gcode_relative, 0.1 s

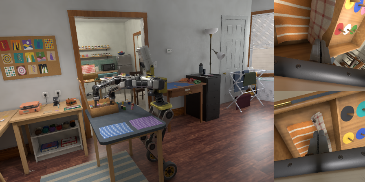R 629 -227 898, 9 -23 -97, 4 -97 23, 2. L 455 -230 894, 2 -55 -84, 3 -84 55, 2. Base. Camera 817 1611 1416, -35 -91 -21, -93 37 -7

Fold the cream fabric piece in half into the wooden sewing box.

T1 G91 G1 X-0.4 Y5.3 Z-4.8 A0.7 B0.1 C0.0 S0.0
T2 G91 G1 X-0.9 Y5.4 Z-4.6 A1.9 B-0.3 C0.4 S0.6
